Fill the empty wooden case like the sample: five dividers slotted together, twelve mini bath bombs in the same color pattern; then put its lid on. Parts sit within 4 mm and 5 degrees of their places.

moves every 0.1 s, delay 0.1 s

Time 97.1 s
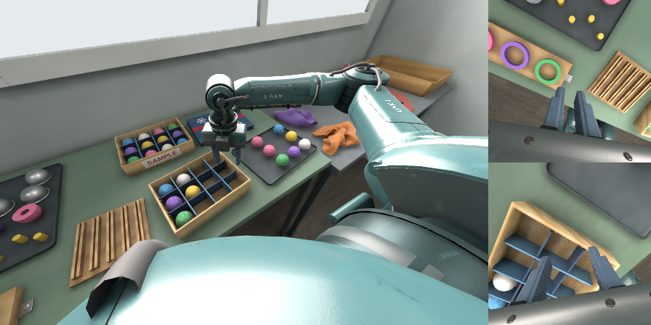C548 R494595340499600500600501492052e569541338 L376561259500600500566500575015e374527187 E471548

R555502541
R554502540
R552503538
R541502530
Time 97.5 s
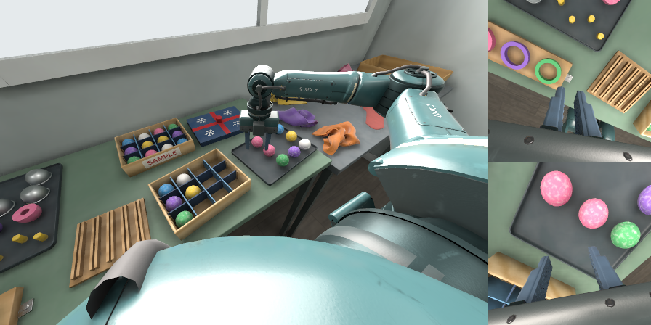C548 R517596357500600500600500492052e587540331 L376561259500600500566500575015e374527187 E471548

R527501520
R513500510
hold
hold
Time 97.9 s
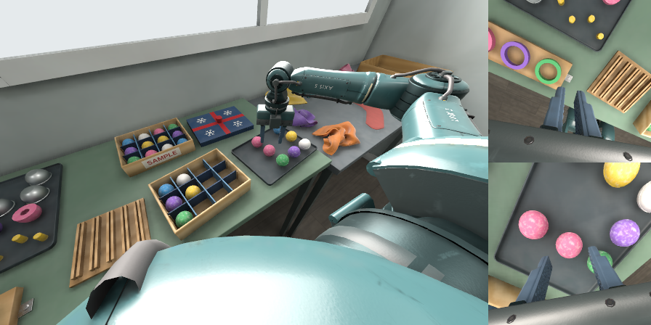C548 R525596363500600500600500492052e591540328 L376561259500600500566500575015e374527187 E471548

hold
hold
R499518502499500500500
R499533504
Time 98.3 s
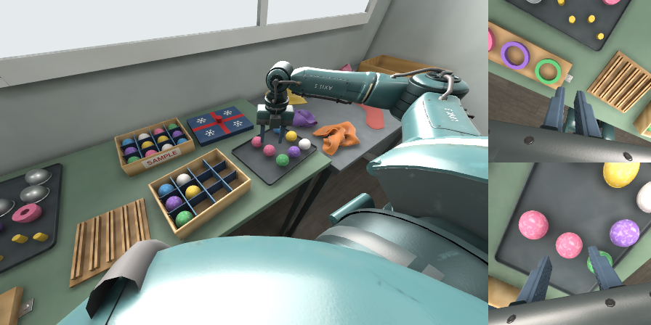C548 R524598363500600500600500491052e591541329 L376561259500600500566500575015e374527187 E471548

R500532503
R501519501
R500509499
hold
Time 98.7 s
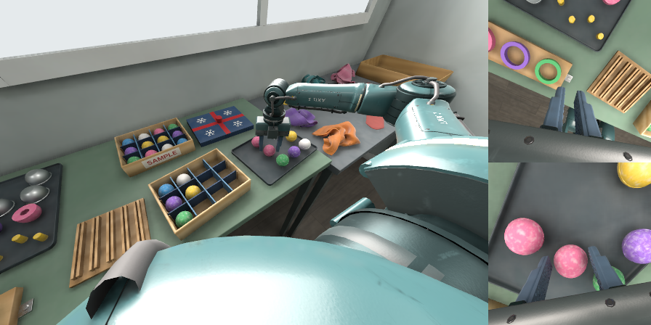C548 R524608363500600499600500492052e590544329 L376561259500600500566500575015e374527187 E471548

hold
R500499500500500500489
hold
hold
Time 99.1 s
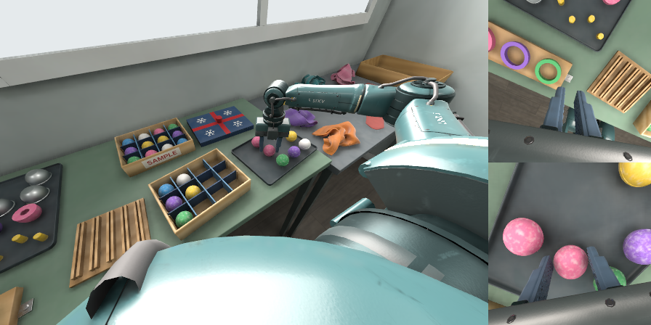C548 R524608363500600499600500491044e590544329 L376561259500600500566500575015e374527187 E471548

hold
hold
R500500500
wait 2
R500496500
R500491500
R500481501
R499473499e501490500
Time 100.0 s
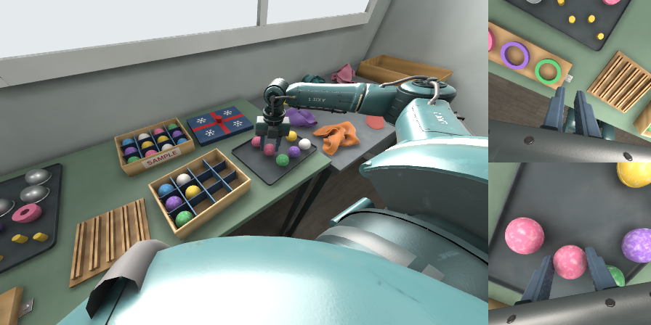C548 R524605363500600499600500491043e590542329 L376561259500600500566500575015e374526187 E471548

R492467492e498487502
R483466483
R471478469
R462492459
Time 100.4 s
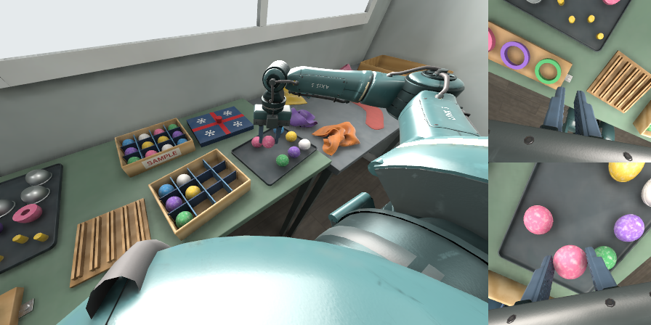C548 R519593359500600500600500491043e587539331 L376561259500600500566500575015e374527187 E471548

R458499454
R457500453500500500500
R457500452e463498516
R457500452
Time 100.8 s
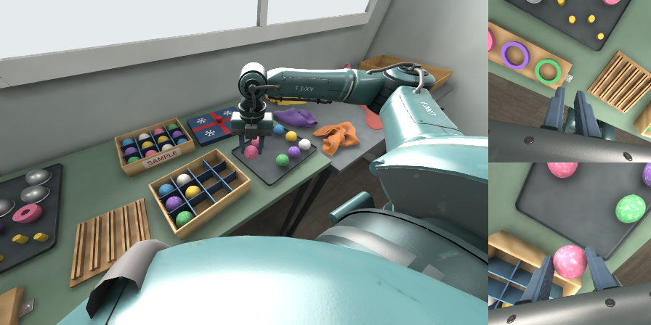C548 R502592339501600500600499492043e574539337 L376561259500600500566500575015e374527187 E471548

R458499454
R457499453
R459500455
R461500457
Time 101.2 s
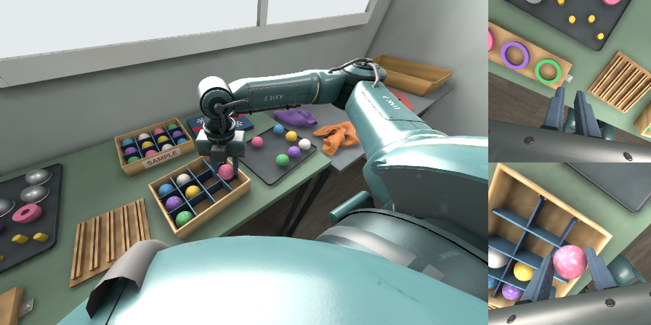C548 R482592317501600500600499492043e552539341 L376561259500600500566500575015e374527187 E471548

R469500466500500501500
R479500477
R490500489
hold
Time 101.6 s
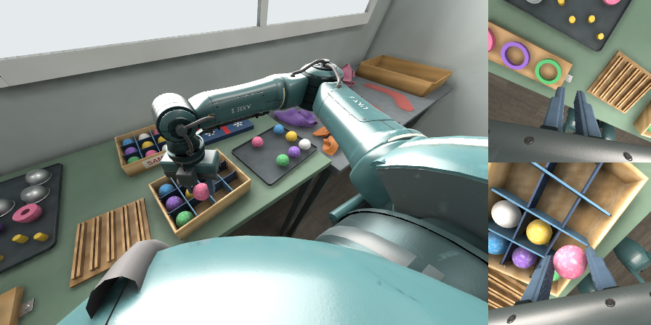C548 R472592306500600500600500492043e538539341 L376561259500600500566500575015e374527187 E471548

hold
hold
hold
R500514500
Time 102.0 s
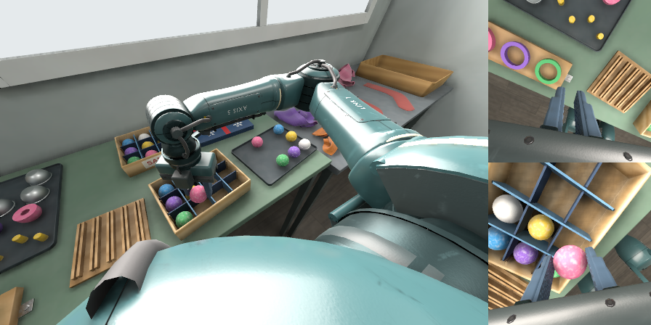C548 R472592306500600500600500492043e539539341 L376561259500600500566500575015e374527187 E471548

R500527500e501511500
R501527500
R500517500
R500509500
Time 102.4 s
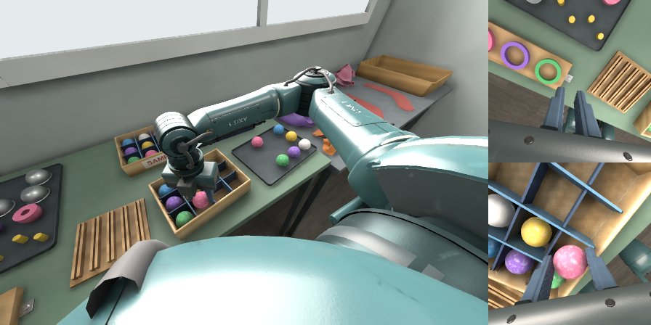C548 R472601306500600499600500492043e539544341 L376561259500600500566500575015e374527187 E471548

hold
hold
R500501500501500500503
hold
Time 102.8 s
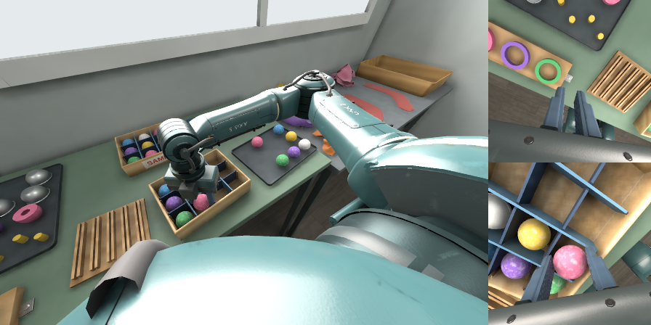C548 R472602306500600500600500492043e539544341 L376561259500600500566500575015e374527187 E471548

hold
hold
hold
hold
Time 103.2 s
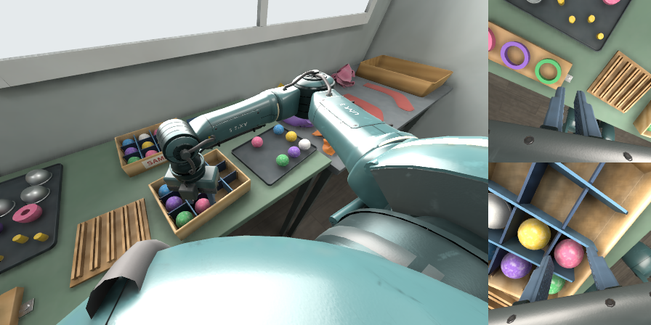C548 R472602306499600500600501492046e539544341 L376561259500600500566500575015e374527187 E471548

hold
hold
hold
hold
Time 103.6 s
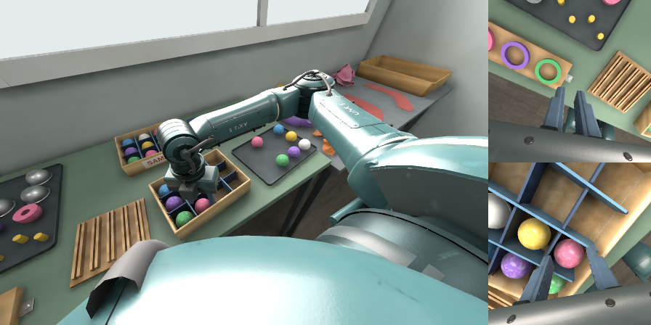C548 R472602306499600500600501492046e539544341 L376561259500600500566500575015e374527187 E471548

R500500500
R500495500
R500488500
R500480500
R502478503499500500505
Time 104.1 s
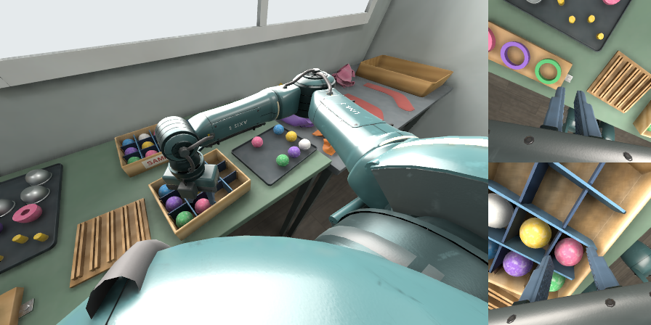C548 R472599306500600500600500492046e539541341 L376561259500600500566500575015e374527187 E471548

R512486520
R523496540500500499500
R530502551
R531503552
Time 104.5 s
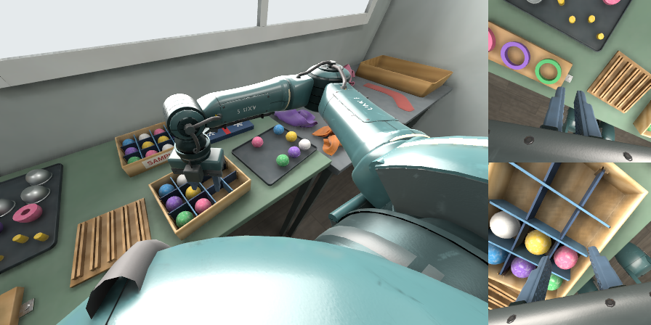C548 R479594317500600500600500492051e552540341 L376561259500600500566500575015e374527187 E471548

R532503553
R532502553
R532502553500500500500
R531502553
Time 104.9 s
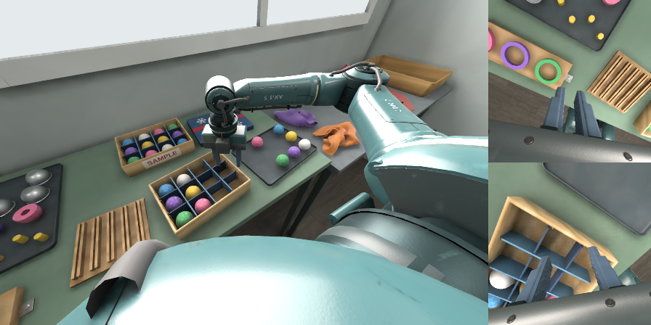C548 R494595342500600500600500492051e569540339 L376561259500600500566500575015e374527187 E471548

R531503552e520497494
R531503552
R531502551
R529502547
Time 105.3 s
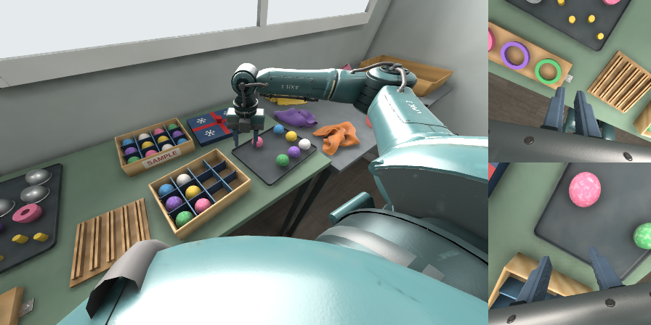C548 R505596362500600500600500492051e576540336 L376561259500600500566500575015e374527187 E471548

R522502536
R515501525500500499500
R507500513
hold
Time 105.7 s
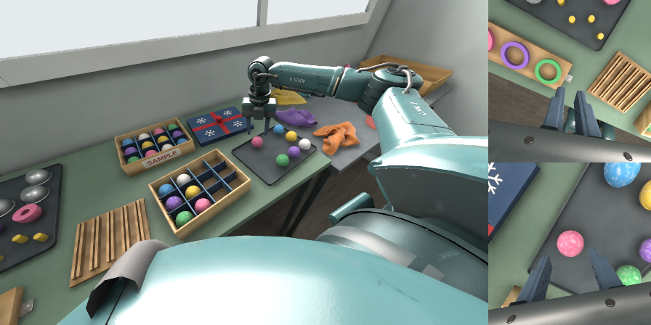C548 R514596376500600499600500492051e576540336 L376561259500600500566500575015e374527187 E471548

hold
hold
R499505497
R498509494
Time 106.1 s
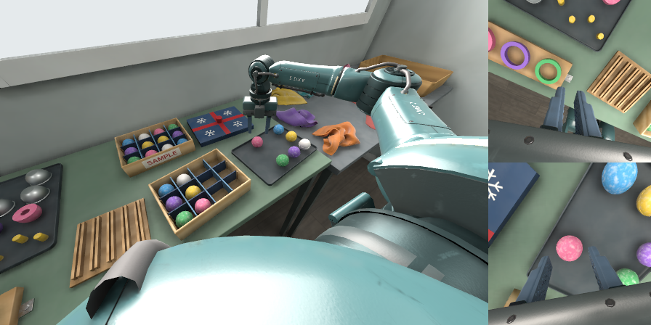C548 R514596377500600500600500492051e576540336 L376561259500600500566500575015e374527187 E471548

R499511493
R499511495
R500515497
R500518499
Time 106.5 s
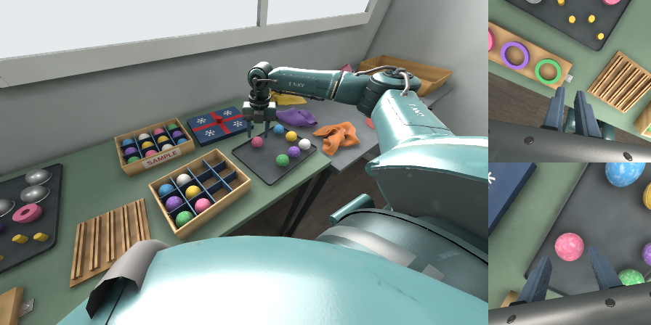C548 R513601374500600500600499492051e577542336 L376561259500600500566500575015e374527187 E471548

R500518500
R500514500
R500508500
hold
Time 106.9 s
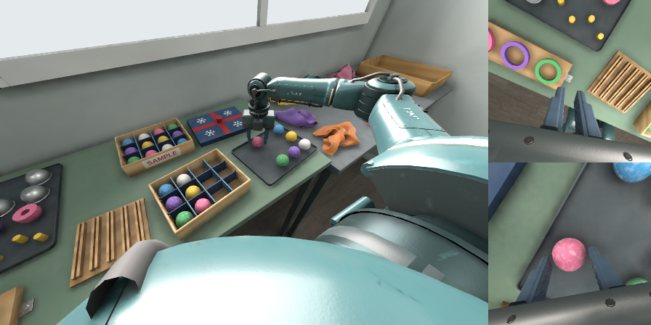C548 R513608374500600500600500492051e576544336 L376561259500600500566500575015e374527187 E471548

hold
R500500500500500500490
hold
hold
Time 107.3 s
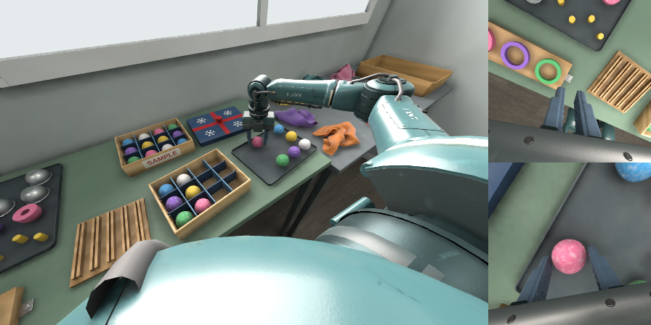C548 R513608374500600500600500492044e577544336 L376561259500600500566500575015e374527187 E471548

hold
hold
R500500500500500500497
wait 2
R500496500
R500491500
R499481500
R498472499
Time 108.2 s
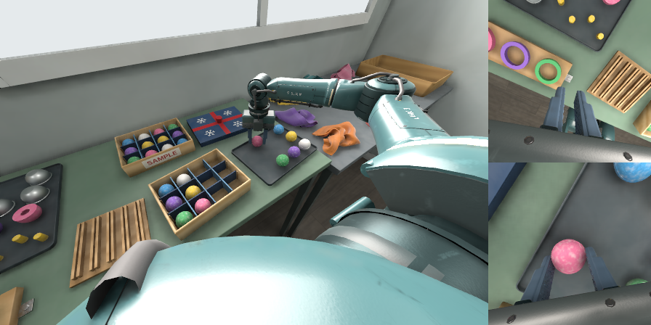C548 R513606374501600500600499492043e577543336 L376561259500600500566500575015e374527187 E471548

R492466494
R483467487e494485503
R468478476
R456491467500500500500
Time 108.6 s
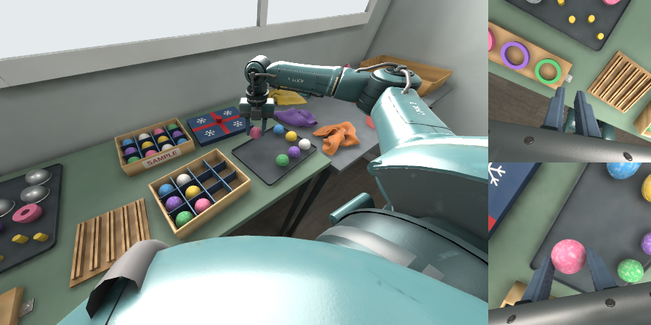C548 R508593370500600500600500492043e573538337 L376561259500600500566500575015e374527187 E471548

R452499462
R451500462
R451500462500500501500
R452500462
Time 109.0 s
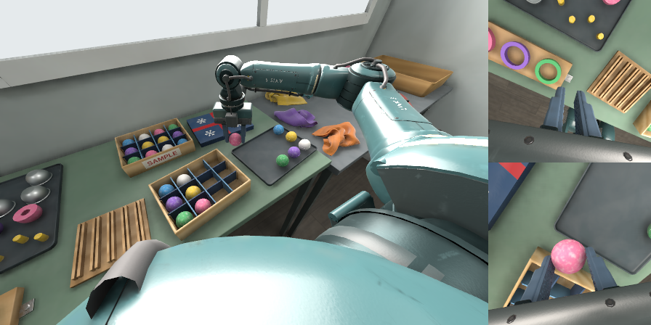C548 R485592352500600500600500492043e559539341 L376562259500600500566500575015e374527187 E471548

R453500462e458497503 Le500501500
R457500466
R466499473
R477500482
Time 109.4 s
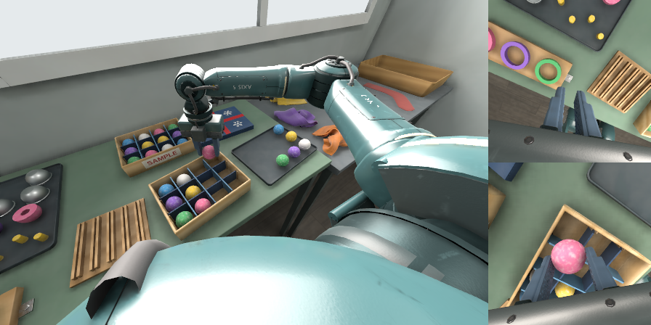C548 R468591338500600500600500492043e542538341 L376561259500600500566500575015e374527187 E471548

R489500491
hold
R500500500
hold
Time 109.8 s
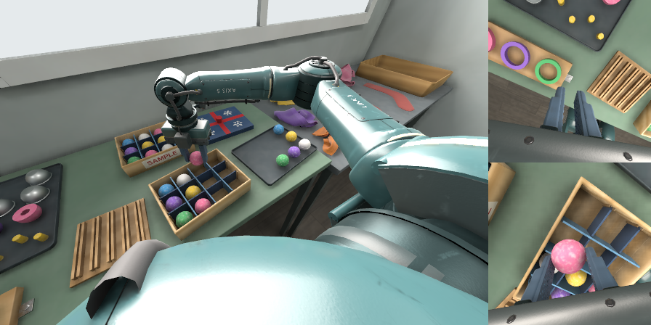C548 R465592335500600500600500492043e539538341 L376561259500600500566500575015e374527187 E471548

R500502500
R499513501
R498525501
R498526501
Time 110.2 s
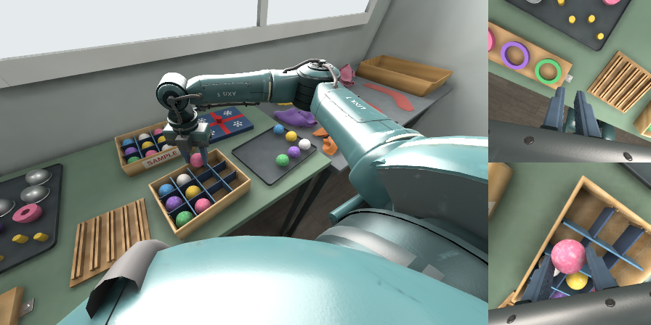C548 R464597336500600499600500492043e539541341 L376561259500600500566500575015e374527187 E471548

R499518500501500500500
R500508500
hold
hold
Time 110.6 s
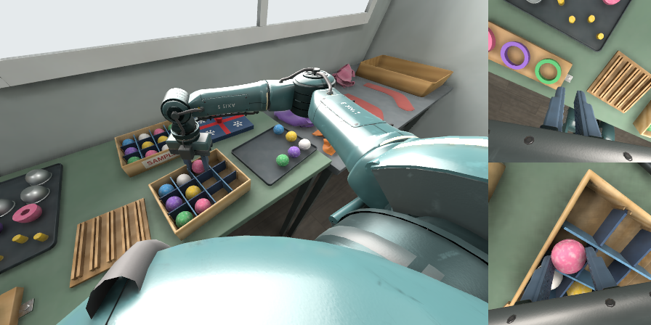C548 R464602336500600500600500492043e538543341 L376561259500600500566500575015e374527187 E471548

hold
R500501500500500500503
hold
hold
hold
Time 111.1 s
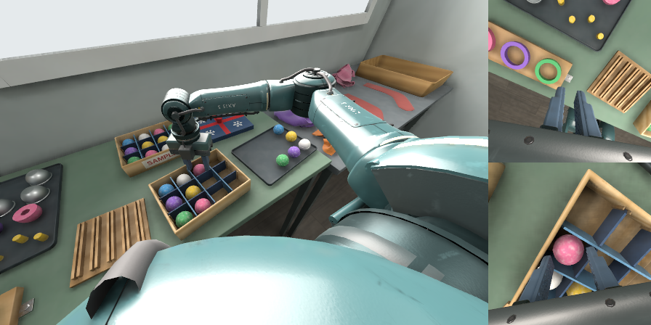C548 R464602336500600500600500492046e539543341 L376561259500600500566500575015e374527187 E471548

hold
hold
hold
hold
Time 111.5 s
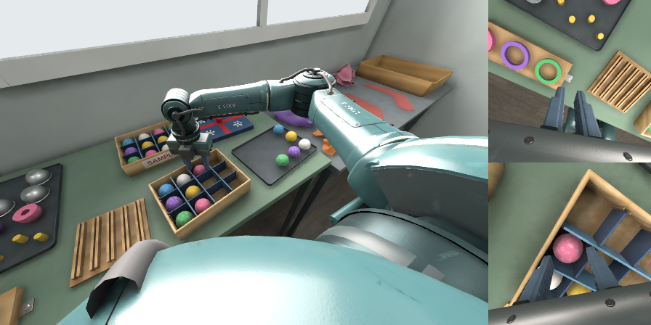C548 R464602336500600500600500492046e539543341 L376561259500600500566500575015e374527187 E471548

hold
R500495500
R500488500
R499480500
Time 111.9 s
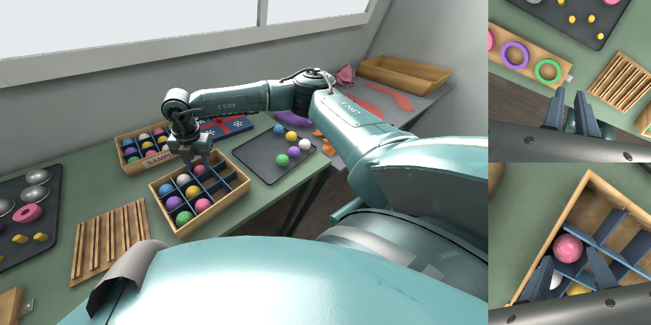C548 R464600336500600500600500492046e539542341 L376561259500600500566500575015e374527187 E471548

R503478502500500500505
R520485512
R540496523
R551501530
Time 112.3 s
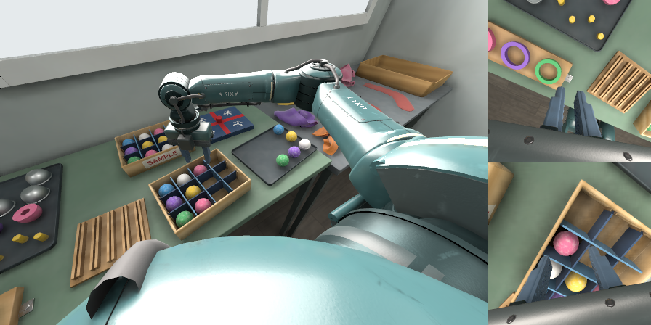C548 R470594339500600500600500492051e547539341 L376561259500600500566500575015e374527187 E471548

R555502532
R556502531
R556502531
R555502531499500499500
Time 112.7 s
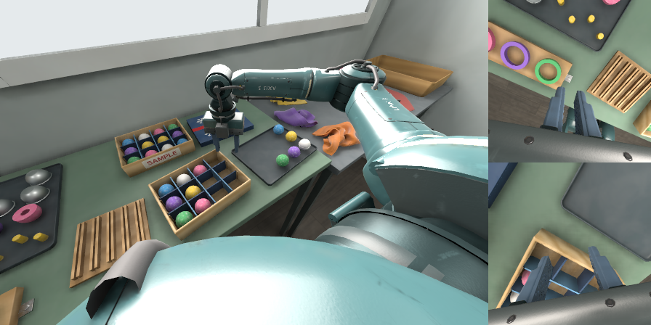C548 R493594352499600501600501492051e569540338 L376561259500600500566500575015e374527187 E471548

R556502531
R556502531e537496485
R555502531
R555502532
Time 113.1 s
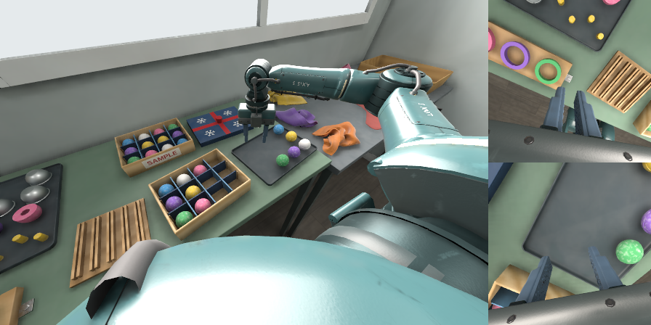C548 R516595365500600500600500492051e585539332 L376561259500600500566500575015e374527187 E471548

R555502531
R553502529
R550502527
R540501522
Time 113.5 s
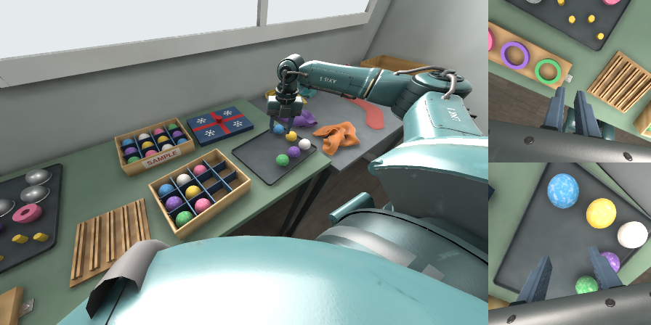C548 R539596378500600500600500492051e594540326 L376561259500600500566500575015e374527187 E471548

R526501515
R513500508
hold
R500500500
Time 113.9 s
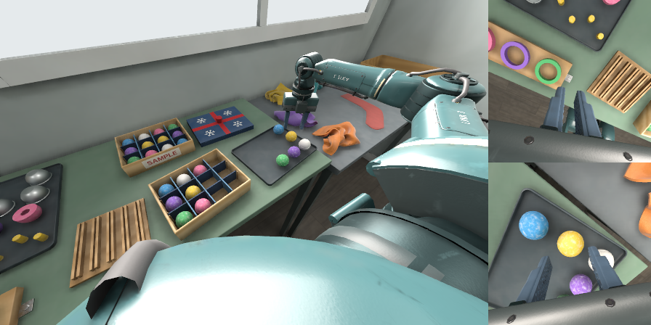C548 R549596384500600500600500492051e595540325 L376561259500600500566500575015e374527187 E471548

hold
R500503500
R500518500
R500532501
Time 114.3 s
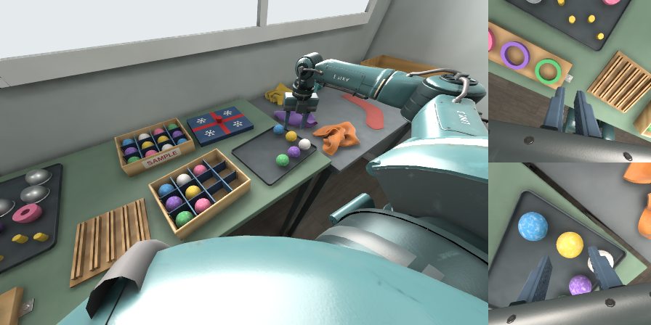C548 R549601384500600500600500492051e595540325 L376561259500600500566500575015e374527187 E471548

R501530500
R500518500
R500509499
hold
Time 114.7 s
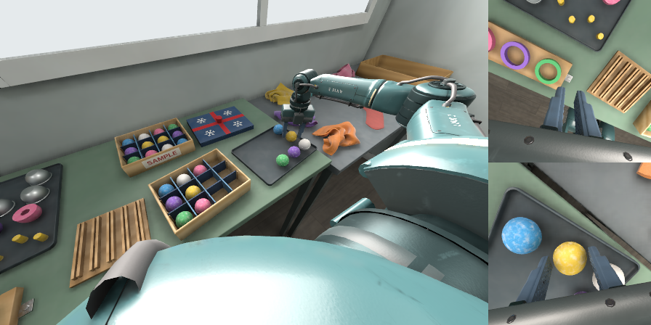C548 R549608384500600500600500492051e594543326 L376561259500600500566500575015e374527187 E471548

hold
R500500500500500500490
hold
hold
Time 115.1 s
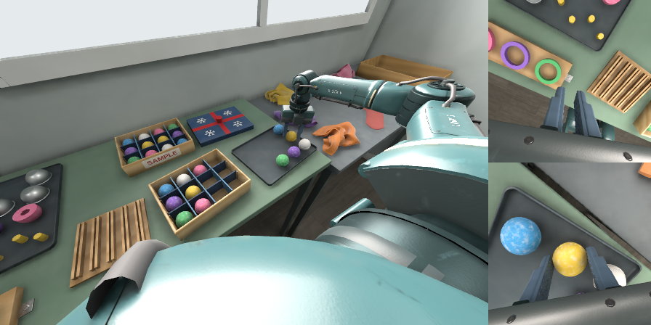C548 R549608384500600500600500492044e595543326 L376561259500600500566500575015e374527187 E471548

hold
hold
R500500500500500500497
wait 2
R500496500
R500490500
R500481500
R498473499e501489501
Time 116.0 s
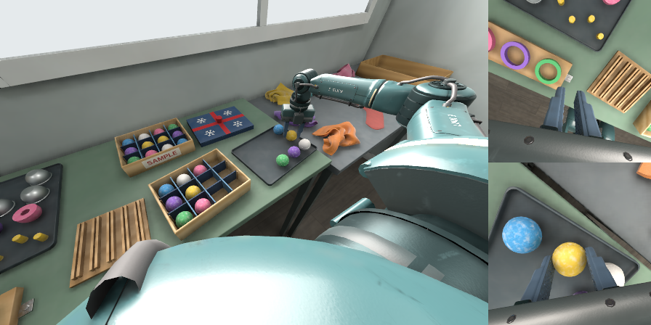C548 R549604384500600500600500492043e595542325 L376561259500600500566500575015e374527187 E471548

R490466493
R479466485
R465478474
R454492466
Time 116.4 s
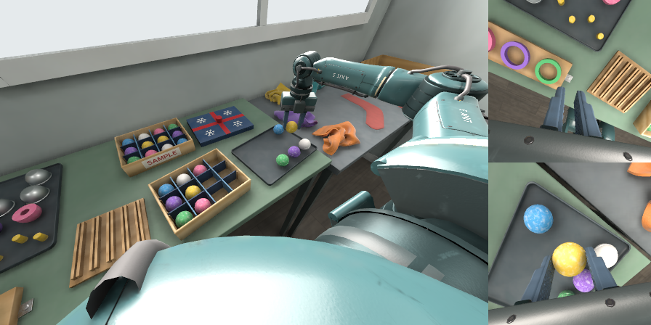C548 R543592380500600501600500492043e595538326 L376561259500600500566500575015e374527187 E471548

R448499461
R448500460
R447500459
R448501460
